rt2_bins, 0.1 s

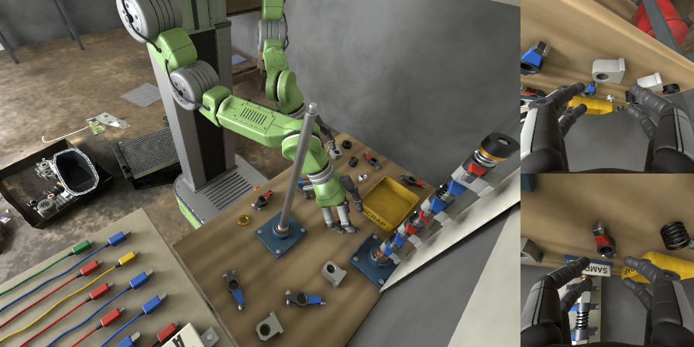R 639 -49 772, 62 26 -74, -39 92 -1, 48, tips 19 -32 147, 18 32 146, -18 32 147, -18 -32 146. L 460 80 776, 61 27 -75, -41 91 1, 64, tips 18 40 147, 18 -40 147, -18 -40 147, -18 40 147. Base. Camera 694 -448 1285, -46 48 -75, 68 73 5

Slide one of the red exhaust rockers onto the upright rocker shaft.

0 128 128 125 129 128 128 162 128 130 128 128 126 128 128 125 128 128 130 128 128 128 128 128 128 128 125 128 128 128 128 128 128 128 128 128 128 128 128 128 128 128
